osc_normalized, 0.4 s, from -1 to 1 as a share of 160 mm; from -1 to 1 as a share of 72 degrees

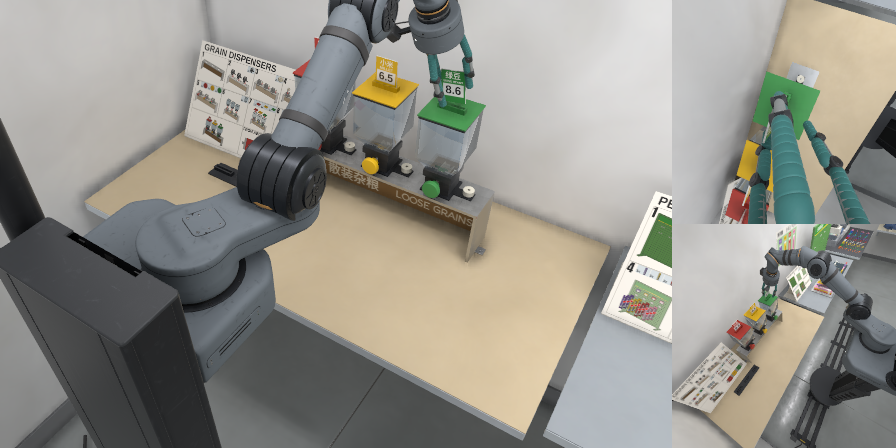R 781 -66 451, 33 -13 -93, -46 -89 -4, 66. Base. Camera -329 -513 1164, 60 40 -69, 55 -83 -1

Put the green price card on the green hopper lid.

[0.005, -0.001, -0.061, 0.048, -0.002, 0.000, -0.01, 0.000, 0.000, 0.000]
